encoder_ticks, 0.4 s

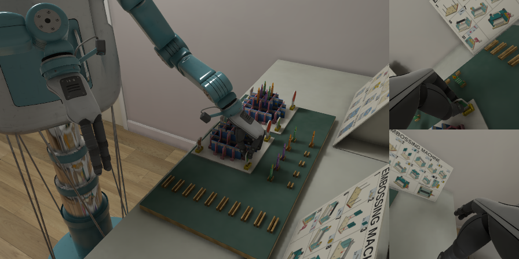R joints 93 12 -93 101 -127 87 -89, 473 19 330, 0 0 -100, 100 0 0, 96, tips 15 -12 123, 21 106 124, 4 106 125. L joints -11 31 6 104 5 -63 46, 380 453 74, 3 1 -100, -80 -60 -3, 0, tips 15 -37 125, 17 -50 125, 6 -45 63. Torso joints 457. Base. Camera 1008 -53 710, -73 38 -56, 48 88 -3
3102,2182,991,3194,601,3040,1035,96,15,-12,123,21,106,124,4,106,125,1922,2399,2113,3235,2107,1336,2571,0,15,-37,125,17,-50,125,6,-45,63,457,0,0,2048

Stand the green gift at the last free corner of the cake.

3102,2181,991,3194,601,3039,1034,96,15,-12,123,21,106,124,4,106,125,1940,2400,2110,3203,2131,1335,2563,0,17,-49,121,18,-44,123,6,-45,63,457,0,0,2048
